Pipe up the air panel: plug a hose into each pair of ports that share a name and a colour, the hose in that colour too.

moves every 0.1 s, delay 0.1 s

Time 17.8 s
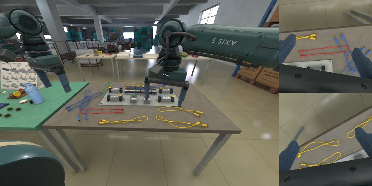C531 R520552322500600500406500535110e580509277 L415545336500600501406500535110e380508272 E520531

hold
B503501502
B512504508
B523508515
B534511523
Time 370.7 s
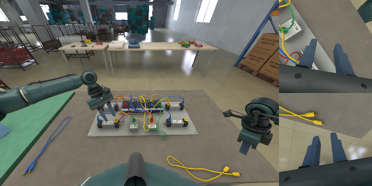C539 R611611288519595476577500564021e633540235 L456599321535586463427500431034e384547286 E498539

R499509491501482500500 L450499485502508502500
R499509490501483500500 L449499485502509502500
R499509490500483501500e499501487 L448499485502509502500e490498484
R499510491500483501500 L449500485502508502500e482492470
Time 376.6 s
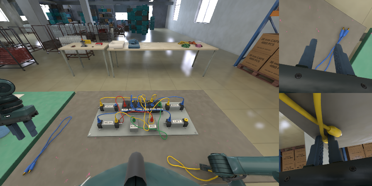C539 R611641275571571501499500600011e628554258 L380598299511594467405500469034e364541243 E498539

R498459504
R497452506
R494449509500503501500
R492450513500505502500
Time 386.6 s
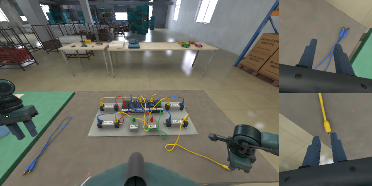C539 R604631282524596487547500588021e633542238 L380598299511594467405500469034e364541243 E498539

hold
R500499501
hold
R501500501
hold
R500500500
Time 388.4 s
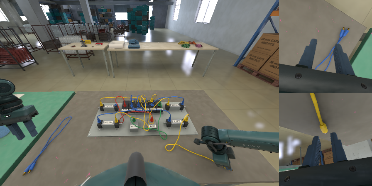C539 R606638282561573469546500589021e625555267 L380598299511594467405500469034e364541243 E498539

R500512500
R501512499
R503509498
R502505499
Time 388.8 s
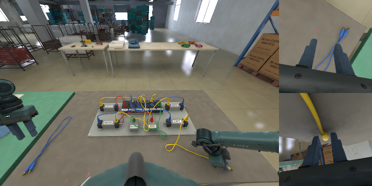C539 R606643282563571468545500589021e623558269 L380598299511594467405500469034e364541243 E498539

R501502500
hold
hold
R500500500500500500479
hold
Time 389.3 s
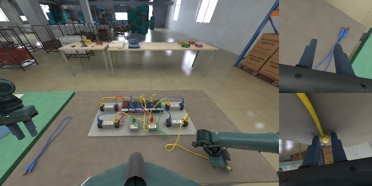C539 R606643282563571468545500589016e623558269 L380598299511594467405500469034e364541243 E498539

hold
hold
hold
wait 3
R500485500
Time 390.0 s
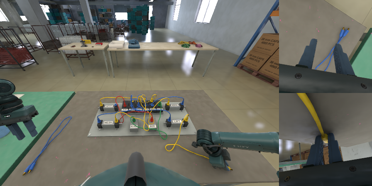C539 R606643282563571468545500589011e623558269 L380598299511594467405500469034e364541243 E498539

R500468500
R500457500
R500451500
R500449500
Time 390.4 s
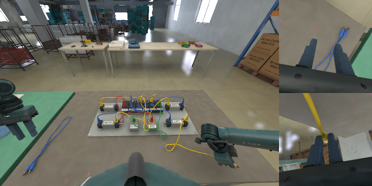C539 R606626282563571469545500589011e627551263 L380598299511594467405500469034e364541243 E498539

R499450500
R499459500e506482491
R500469500e503478499
R500473500499500500500e501475500 Le500501500
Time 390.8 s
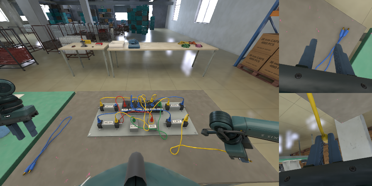C539 R606608282563571469545500589011e629543259 L380598299511594467405500469034e364541243 E498539

R500473500e500475499 Le500502500
R499472500e499475499
R500479500e499479499
R500490500
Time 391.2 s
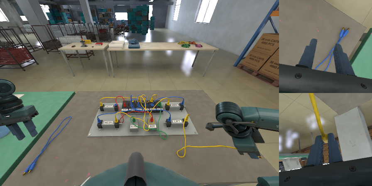C539 R606597282563571468545500589011e629532258 L380598299511594467405500469034e364542243 E498539

hold
hold
hold
hold
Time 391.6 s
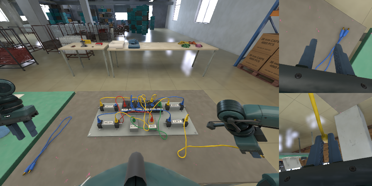C539 R606597282563570468545500589011e629532258 L380598299511594467405500469034e364542243 E498539

B500502501
B499506505
B499510509
R499499500 B499515513
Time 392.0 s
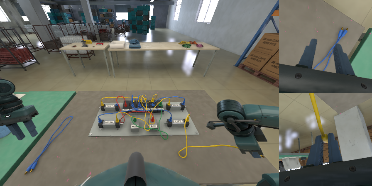C539 R606597282563571468545500589011e629532258 L380598299511594467405500469034e364542243 E498539

B499520516
B499524520
B498527523
B498530525
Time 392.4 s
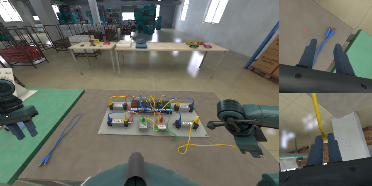C539 R606597282563571468545500589011e629532258 L380598299511594467405500469034e364542243 E498539

B498532527
B498534529
B497536531
B497538531
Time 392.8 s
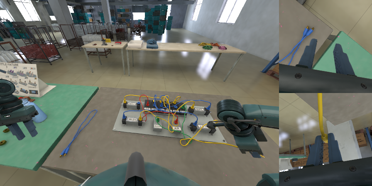C539 R606597282563571468545500589011e629532258 L380598299511594467405500469034e364542243 E498539

B497537531
B497536531
B497535530
B498534528
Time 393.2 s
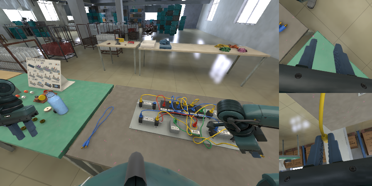C539 R606597282563570468545500589011e629532258 L380598299511594467405500469034e364542243 E498539

B498532526
B498528524
B498525521
B499521518
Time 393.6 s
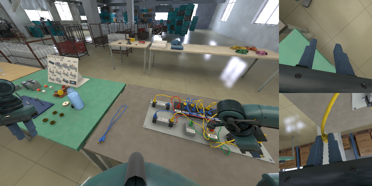C539 R606597282563570468545500589011e629532258 L380598299511594467405500469034e364542243 E498539

B499517515
B499513511
B500508507
hold
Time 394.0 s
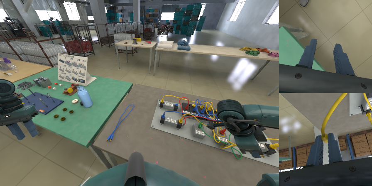C539 R607596282563570468545500589011e630532259 L380598299511594467405500469034e364542243 E498539

hold
hold
hold
hold
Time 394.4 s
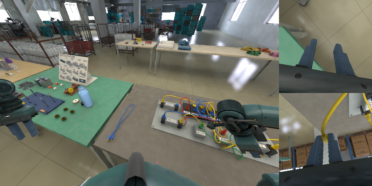C539 R606597282563571468545500589011e629532258 L380598299511594467405500469034e364542243 E498539

hold
hold
E493500
E472500
E447500
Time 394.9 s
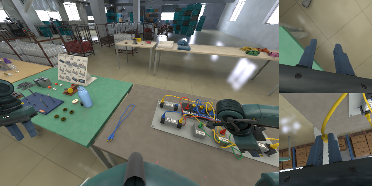C539 R605597286564571470542500591011e628532263 L378598295512594467406500466034e364542239 E496539

E431500
E437500
hold
hold
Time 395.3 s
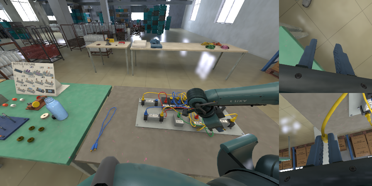C539 R587597311570571488517500598011e615532295 L365598262520594471418500443034e366542204 E482539

hold
hold
hold
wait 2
R496500512
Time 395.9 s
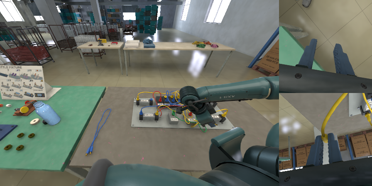C539 R585597313570571489515500599011e614532297 L364598259520594472419500441034e366542201 E480539

R492499524500501500500
R489498530500504502500
R489497531501507505500
R491496529503511507500
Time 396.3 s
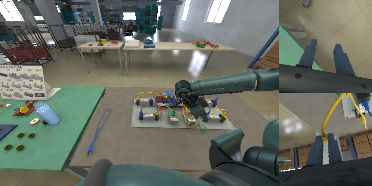C539 R581596324567573485521501598011e608528304 L364598259520594472419500441034e366542201 E480539

R492496525503514509500
R493496524503516509500
R494495523504516509500
R493495524505515508500e496495503
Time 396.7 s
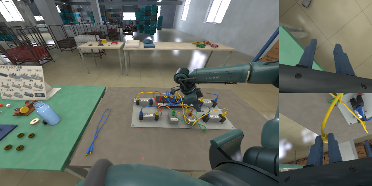C539 R577594335552582475543500590011e607527305 L364598259520594472419500441034e366542201 E480539

R493494525505515508500e495495504
R493494525505516508500e495496504
R493495525506516508500
R493495525507515507500
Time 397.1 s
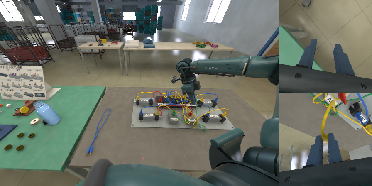C539 R574591346535589471563500578011e604525307 L364598259520594472419500441034e366542201 E480539

R492495525507515507500
R492495525507516506500
R493496525507516506500
R493496524508515505500
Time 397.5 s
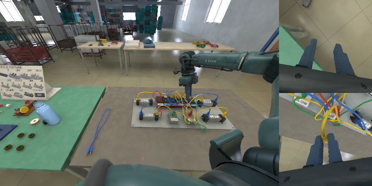C539 R571589357520595474580500561011e602525309 L364598259520594472419500441034e366542201 E480539

R492496524508515505500
R492498524508515505500
R492499524509515504500
R492499524509515503500
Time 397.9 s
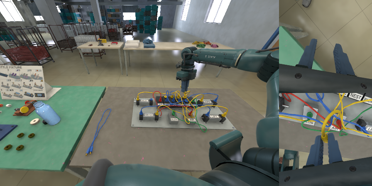C539 R568588368508598483591500541011e600525311 L364598259520594472419500441034e366542201 E480539

R491499523509516503500e494497504
R491500522509516503500e495497503
R491501522510515502500e496499503
R492502521510515502500e496500504
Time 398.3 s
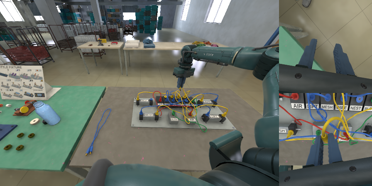C539 R564588377501600495598500518011e597525313 L364598259520594472419500441034e366542201 E480539

R491503520510516501500
R491504520510516500500
R491505519510515500500
R492505518509515499500
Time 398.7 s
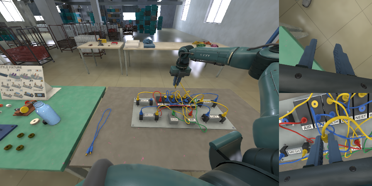C539 R560590386501600510600500494011e595525315 L364598259520594472419500441034e366542201 E480539

R492506517509515499500
R491508517510516498500
R491509516510516498500
R491509515509515497500e489506508
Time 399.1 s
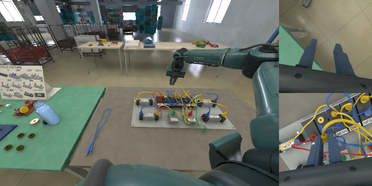C539 R556593394507597523596500471011e591525318 L364598259520594472419500441034e366542201 E480539

R492510514509515496500
R492511513509515496500
R493511512509515496500
R493512511508516495500
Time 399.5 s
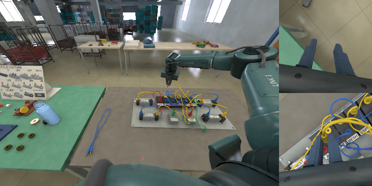C539 R553598399519593533586500450011e584527322 L364598259520594472419500441034e366542201 E480539

R493513511508516494500
R494513510508515494500e477513511
R495514509507516494500
R496515508506516493500
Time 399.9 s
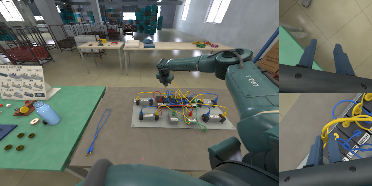C539 R550604404535587536572500430011e573531327 L364598259520594472419500441034e366542201 E480539

R496514507506515493500
R496514506506515492500
R497514505506515492500
R497514504506515492500
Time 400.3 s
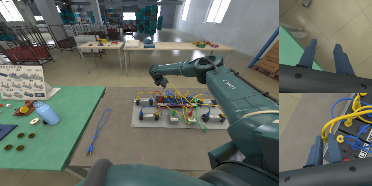C539 R548610406552579533554500416011e558539330 L364598259520594472419500441034e366542201 E480539

R498512503505514493500
R499510501503511494500
R499508500502509495500
R499504500501505497500
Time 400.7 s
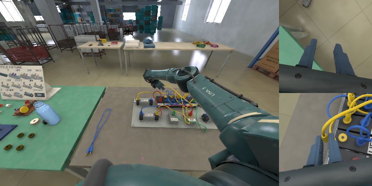C539 R548615407565572526537500407011e544549330 L364598259520594472419500441034e366542201 E480539

R500501500
hold
hold
R501492498
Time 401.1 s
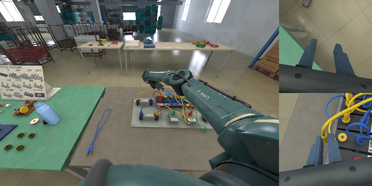C539 R548616407566571525536500407011e542550329 L364598259520594472419500441034e366542201 E480539

R504485495e521485503
R511485488
R516492482
R514507483
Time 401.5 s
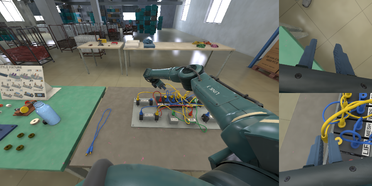C539 R552610402566571526537500407011e555542330 L364598259520594472419500441034e366542201 E480539

R509521489
R504526495
R502523498
R500518499
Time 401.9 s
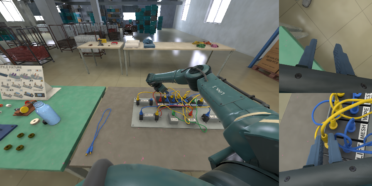C539 R554620399566571525536500407011e557546330 L364598259520594472419500441034e366542201 E480539

R499513500
R499509500
R500506500
R500505500
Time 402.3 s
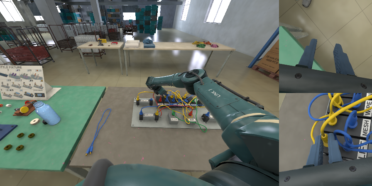C539 R554624399566571525536500407011e555549330 L364598259520594472419500441034e366542201 E480539

R500506500
R500509500
R501513500500500500500
R501513500
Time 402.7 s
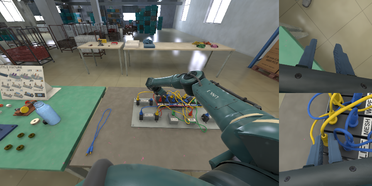C539 R554626400566570526536501407011e554551330 L364598259520594472419500441034e366542202 E480539

hold
hold
R501515500
R500519501498499501500
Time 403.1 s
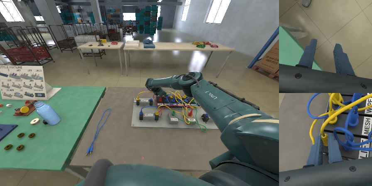C539 R554626400567570526535501407011e553552330 L364598259520594472419500441034e366542202 E480539

R500522501498499501500
R500525501
R501525501498499504500
R501521501497499507500
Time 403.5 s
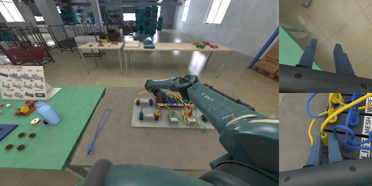C539 R554627400569568525535500406011e550555330 L364598260520594472419500441034e367542202 E480539

R501521501496498509500
R501520501496498509500
R501513501498499504500
R500506501500499499500
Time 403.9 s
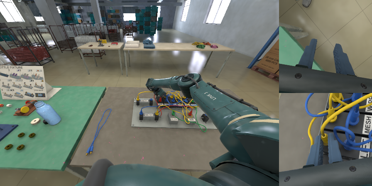C539 R554627400565572524535500406011e553553330 L364598260520594472419500441034e366542202 E480539

R500501500501499498500
R500498500501499499500
hold
R500497501
